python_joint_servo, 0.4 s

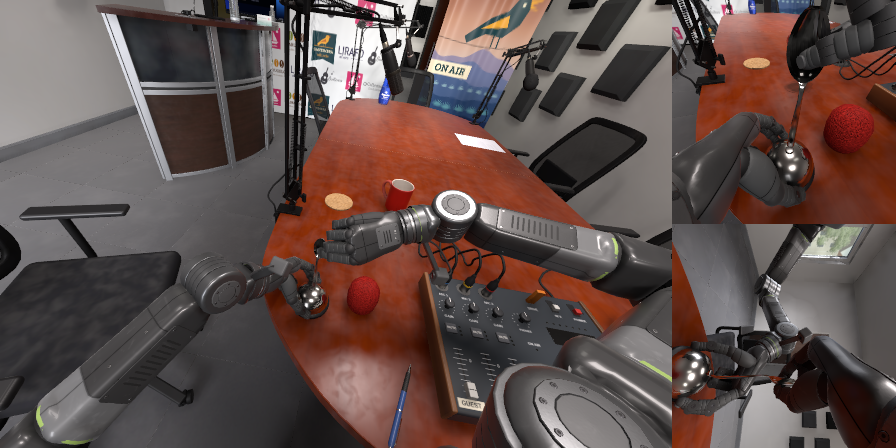R joints 85 105 -76 131 160 -36 -132, 401 -262 167, 76 35 -54, -25 93 25, 0, tips 15 40 123, 17 54 124, 6 45 63, -10 43 55, -22 42 51. L joints 66 -2 -65 89 59 -60 42, 409 -247 23, -44 -43 -79, -70 72 0, 69, tips 15 -3 124, 24 -86 125, 6 -87 125, -10 -43 55, -22 -42 51. Torso joints 148. Camera 174 -59 483, 55 -54 -64, -61 -78 13
right.servo_j([1.488, 1.836, -1.335, 2.294, 2.799, -0.626, -2.313])
right.gripper.move(0.000)
right.move_thumb(0.015, 0.040, 0.123)
right.move_index(0.017, 0.054, 0.124)
right.move_middle(0.006, 0.045, 0.063)
right.move_ring(-0.010, 0.043, 0.055)
right.move_little(-0.022, 0.042, 0.051)
left.servo_j([1.155, -0.026, -1.137, 1.556, 1.034, -1.046, 0.728])
left.gripper.move(0.069)
left.move_thumb(0.015, -0.003, 0.124)
left.move_index(0.024, -0.086, 0.125)
left.move_middle(0.006, -0.087, 0.125)
left.move_ring(-0.010, -0.043, 0.055)
left.move_little(-0.022, -0.042, 0.051)
torso.move(0.148)

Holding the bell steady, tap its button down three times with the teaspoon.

right.servo_j([1.490, 1.837, -1.287, 2.292, 2.782, -0.643, -2.250])
right.move_thumb(0.021, 0.064, 0.112)
right.move_index(0.022, 0.029, 0.111)
right.move_ring(-0.010, 0.044, 0.055)
left.servo_j([1.156, -0.027, -1.137, 1.557, 1.035, -1.048, 0.730])
left.gripper.move(0.054)
left.move_thumb(0.015, -0.006, 0.124)
left.move_index(0.024, -0.083, 0.125)
left.move_middle(0.006, -0.085, 0.125)
left.move_ring(-0.010, -0.044, 0.055)
